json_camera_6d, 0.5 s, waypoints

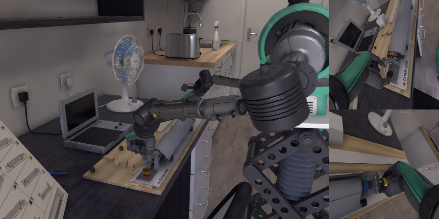R 118 26 1346, 4 94 33, -52 -27 81, 11, tips 15 29 124, 15 65 125, 7 45 63, -10 43 56, -22 42 51. L -58 158 873, 1 95 32, 32 30 -90, 21, tips 15 -22 124, 15 -72 125, 7 -44 74, -10 -40 66, -21 -39 59. Base. Camera 511, 0 -94 -33
{"right": {"position": [0.118, 0.026, 1.346], "rotation": [-0.851, 0.204, -0.483, -0.523, -0.266, 0.810], "gripper": 0.011, "thumb": [0.015, 0.029, 0.124], "index": [0.015, 0.065, 0.125], "middle": [0.007, 0.045, 0.063], "ring": [-0.010, 0.043, 0.056], "little": [-0.022, 0.042, 0.051]}, "left": {"position": [-0.058, 0.158, 0.873], "rotation": [0.947, -0.113, 0.302, 0.322, 0.304, -0.896], "gripper": 0.021, "thumb": [0.015, -0.022, 0.124], "index": [0.015, -0.072, 0.125], "middle": [0.007, -0.044, 0.074], "ring": [-0.010, -0.040, 0.066], "little": [-0.021, -0.039, 0.059]}, "base": [0.000, 0.000, 0.000]}

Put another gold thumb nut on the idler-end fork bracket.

{"right": {"position": [0.118, 0.027, 1.345], "rotation": [-0.852, 0.204, -0.483, -0.523, -0.266, 0.810], "gripper": 0.019, "thumb": [0.015, 0.023, 0.124], "index": [0.015, 0.070, 0.125], "middle": [0.007, 0.045, 0.063], "ring": [-0.010, 0.043, 0.056], "little": [-0.021, 0.041, 0.051]}, "left": {"position": [-0.057, 0.159, 0.873], "rotation": [0.947, -0.114, 0.302, 0.322, 0.305, -0.896], "gripper": 0.021, "thumb": [0.015, -0.022, 0.124], "index": [0.015, -0.071, 0.125], "middle": [0.007, -0.043, 0.073], "ring": [-0.010, -0.041, 0.065], "little": [-0.021, -0.039, 0.059]}, "base": [0.000, 0.001, 0.000]}
